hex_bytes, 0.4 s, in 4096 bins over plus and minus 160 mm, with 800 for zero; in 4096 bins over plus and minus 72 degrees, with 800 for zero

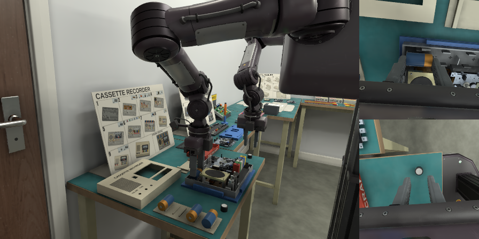R 313 332 963, 9 98 15, 87 0 -49, 30. L 68 349 733, 1 100 0, 48 -1 88, 47. Base. Camera 1183, 1 24 97, 100 -3 0

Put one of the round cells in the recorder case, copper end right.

800800800800800800B977FF803867800800800A8E800800800
